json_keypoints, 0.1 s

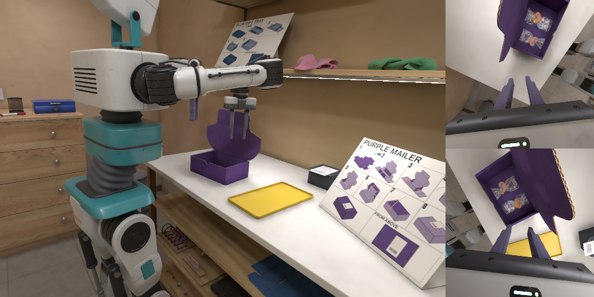R 492 -136 211, -1 1 -100, 80 -60 -1, 44. L 506 171 245, -2 0 -100, -87 -49 1, 33. Base. Camera -373 -859 459, 71 66 -26, 69 -72 5
{"right": {"points": [492.9, -136.9, 330.6, 465.9, -116.7, 211.0, 517.3, -155.3, 210.1]}, "left": {"points": [508.0, 171.5, 365.1, 483.0, 158.3, 245.5, 529.0, 184.5, 244.7]}, "base": [0.0, 0.0, 0.000]}

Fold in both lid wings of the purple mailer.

{"right": {"points": [502.4, -143.0, 344.8, 472.4, -127.6, 225.2, 529.5, -157.1, 224.3]}, "left": {"points": [514.6, 161.6, 369.9, 488.3, 151.8, 250.2, 537.7, 170.9, 249.5]}}
